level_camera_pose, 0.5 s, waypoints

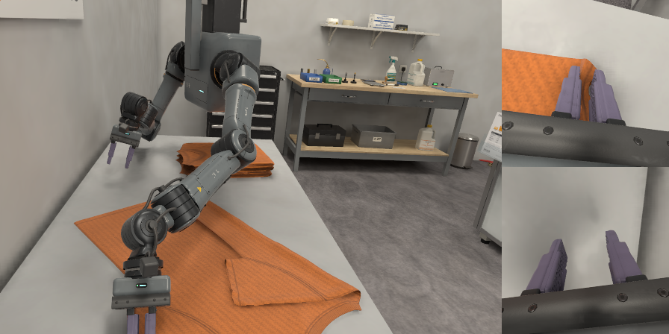R -419 475 1230, -24 95 -20, -93 -28 -25, 49. L -140 524 482, 13 74 -66, -98 2 -18, 16. Base. Camera 1344, 3 35 94, 100 -8 0
R395619558476595480407472475049 L465631371513574434402502482016 B500500500

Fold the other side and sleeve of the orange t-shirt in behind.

L466632371514574434402502482011
